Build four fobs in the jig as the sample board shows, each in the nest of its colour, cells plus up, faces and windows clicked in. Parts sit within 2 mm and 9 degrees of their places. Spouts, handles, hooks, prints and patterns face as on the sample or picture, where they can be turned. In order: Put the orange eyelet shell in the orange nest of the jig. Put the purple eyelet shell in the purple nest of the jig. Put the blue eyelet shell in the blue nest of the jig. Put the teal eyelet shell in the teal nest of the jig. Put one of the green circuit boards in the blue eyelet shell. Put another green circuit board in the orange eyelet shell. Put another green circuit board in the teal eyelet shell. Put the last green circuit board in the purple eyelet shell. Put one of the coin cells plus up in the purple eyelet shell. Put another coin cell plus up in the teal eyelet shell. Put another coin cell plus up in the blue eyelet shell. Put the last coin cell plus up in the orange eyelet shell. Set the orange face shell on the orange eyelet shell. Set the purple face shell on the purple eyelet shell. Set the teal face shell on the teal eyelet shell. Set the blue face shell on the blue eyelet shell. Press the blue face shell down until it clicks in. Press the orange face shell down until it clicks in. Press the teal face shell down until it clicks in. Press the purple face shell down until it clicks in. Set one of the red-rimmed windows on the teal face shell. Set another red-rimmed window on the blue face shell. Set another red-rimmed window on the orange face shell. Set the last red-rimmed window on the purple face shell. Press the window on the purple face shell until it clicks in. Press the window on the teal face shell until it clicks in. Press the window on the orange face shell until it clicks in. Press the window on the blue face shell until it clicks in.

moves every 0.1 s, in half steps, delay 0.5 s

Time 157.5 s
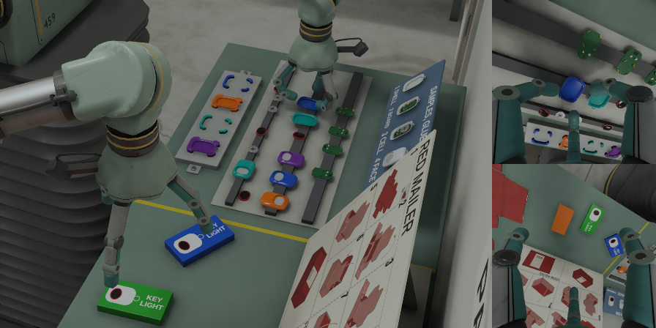C542 R468683419500600500536500593142t500418647i571541647m429541647e399638414 L533733557500600500555500416048t500532633i528484633m472484633e514668625

L499510502
hold
hold
hold
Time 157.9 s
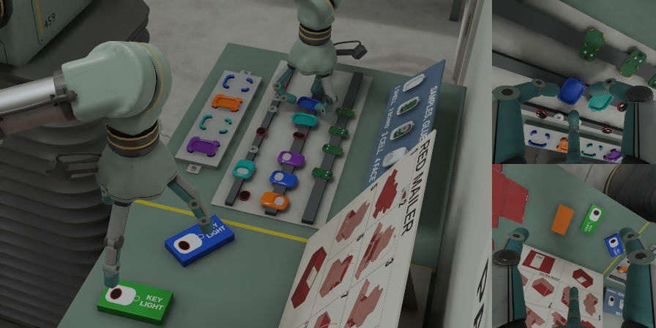C542 R468683419500600500536500593142t500418647i571541647m429541647e399638414 L533736557500600500557500418048t500532633i528484633m472484633e513669625

Lt500496499i496502499m504502500
Lt500495499m504503500
Li496502500m504503500
Li496502500m504503500
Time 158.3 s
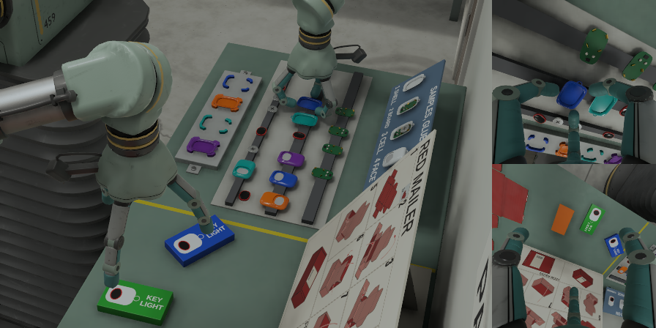C542 R468683419500600500536500593142t500418647i571541647m429541647e399638414 L533737557500600500557500418048t500532633i528484633m473484633e513670625

Lt500494500i496502500m504502500
Lt500498500i499501500m501500500
Lt500496498i497502498m504502497
Li495504497m505503497
Lt500496498
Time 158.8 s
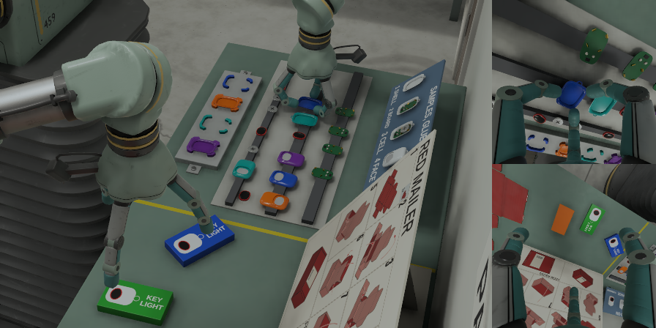C542 R468683419500600500536500593142t500418647i571541647m429541647e399638414 L533737557500600500557500418039t500528632i524486633m477487633e513670625

L498496501
L498492501
L498486501
L499482502
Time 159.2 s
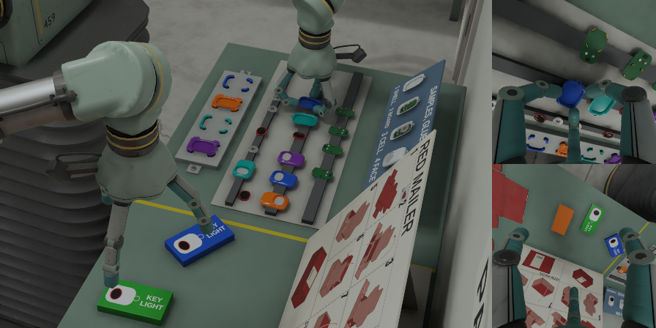C542 R468683419500600500536500593142t500418647i571541647m429541647e399638414 L533737557500600500557500418038t500527633i524486633m477487633e513670625

L499478502
L499476502
hold
hold
hold
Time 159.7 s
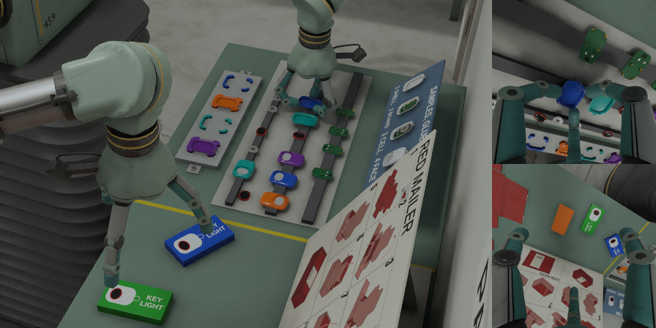C542 R468683419500600500536500593142t500418647i571541647m429541647e399638414 L533736557500600500557500418038t500527633i524486633m477487633e513669625

hold
L486490508500498500500
L469482516500496500500
L440480529500494500500
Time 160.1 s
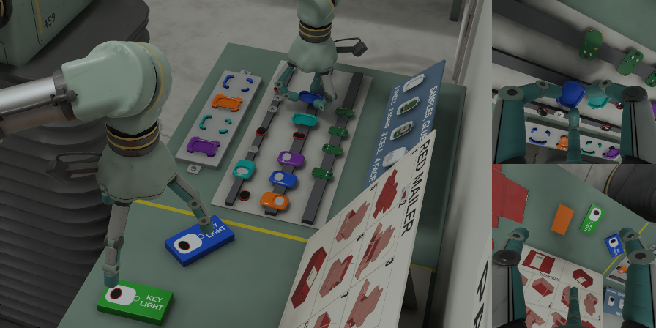C542 R468683419500600500536500593142t500418647i571541647m429541647e399638414 L533733557500600500557500418038t500527633i524486633m477487633e514668625

L414486541500492500500
L392494552500490500500
L382500557500490500500
L383504557501490502500
L392508552501490502500
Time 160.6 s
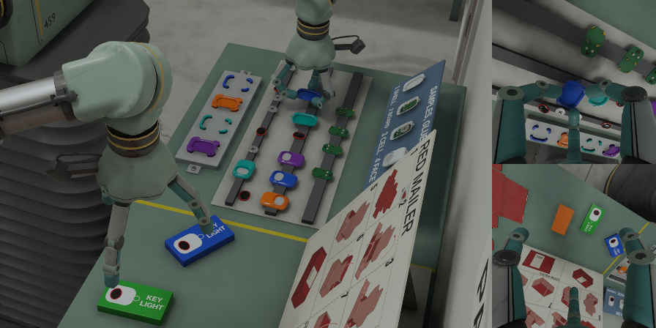C542 R468683419500600500536500593142t500418647i571541647m429541647e399638414 L530731559500600500559500419038t500527633i524486633m477487633e513667628

L414514541501492502500
L438518529
L465522517
L486520508
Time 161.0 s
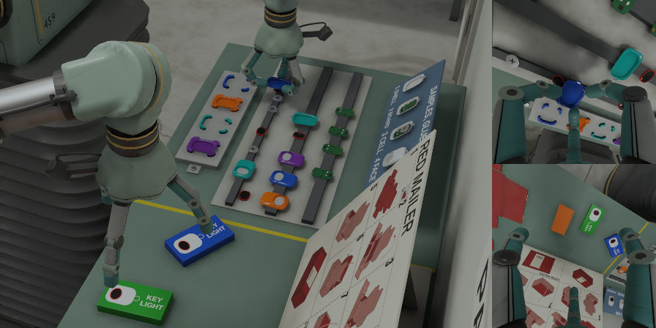C542 R468683419500600500536500593142t500418647i571541647m429541647e399638414 L512731567501600500563499422038t500527633i524486633m477487633e509669639

L495516504
L499510502
L501506502
hold
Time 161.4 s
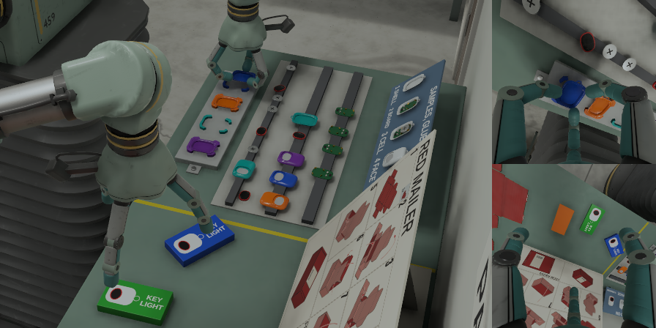C542 R468683419500600500536500593142t500418647i571541647m429541647e399638414 L498733574500600500566500425038t500527633i524486633m477487633e506672644

hold
L498498501
hold
Lt500497498i497502498m503502498
